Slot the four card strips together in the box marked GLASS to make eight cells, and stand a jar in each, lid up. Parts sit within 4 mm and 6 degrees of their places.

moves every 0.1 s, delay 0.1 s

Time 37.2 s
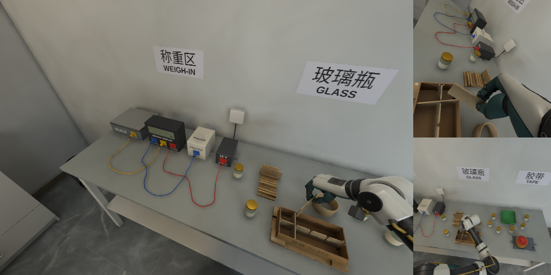C540 R599642327497600507438493578000t515540624i524553626m507553625r491540559l480538554e621593227

R528501472500469501500
R526506472500468501500
R522511475500471501500
R514516484500479500500
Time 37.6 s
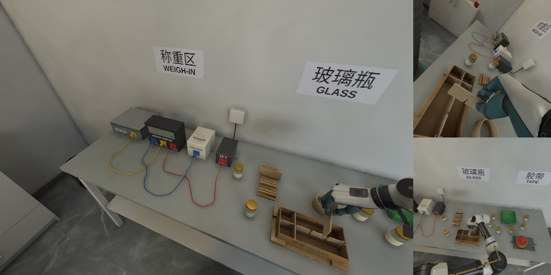C540 R608644317495600505413493550000t515540624i524553626m507553625r491540559l480538554e625582227

R506516493500488500500
R501511498
hold
hold
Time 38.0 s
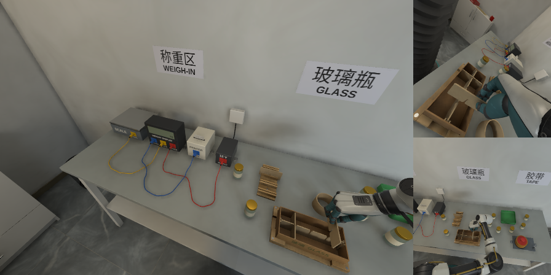C540 R611649314493600505407492536000t515540624i524553626m507553625r491540559l480538554e622591230

hold
R498499495503503500500
R497500492506505500500
R496502491507505499500
